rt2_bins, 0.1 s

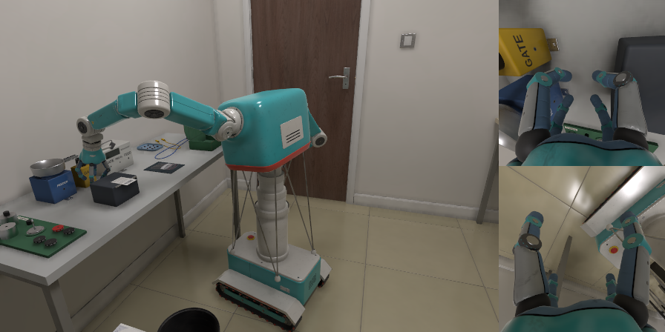R 177 -273 489, 0 0 -100, 0 100 0, 126, tips 0 -73 123, 72 0 123, 0 72 123, -72 0 123. L 391 635 830, 27 3 -96, -58 -79 -19, 44, tips 0 29 123, 29 0 123, 0 -28 123, -29 0 123. Base. Camera -729 1183 1277, 55 -75 -36, -82 -57 -4

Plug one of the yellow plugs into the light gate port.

0 128 128 128 128 128 128 0 128 128 128 128 128 128 128 128 128 128 128 128 129 127 134 128 128 128 179 128 126 128 126 128 127 128 130 127 131 128 128 128 128 128
